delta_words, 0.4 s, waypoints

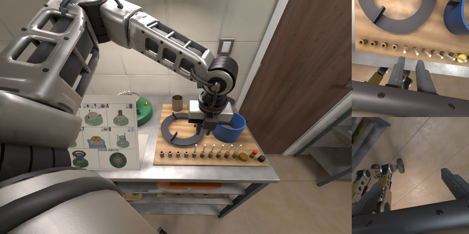R 432 265 -114, 0 100 0, 84 0 -54, 110. L 93 299 270, 1 98 17, 100 0 -8, 22. Base. Head 33 41. Camera 479, 0 66 75, 100 0 0

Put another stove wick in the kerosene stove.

R right 0 L left 13 down 74 away 4 ccw 2 B500500500
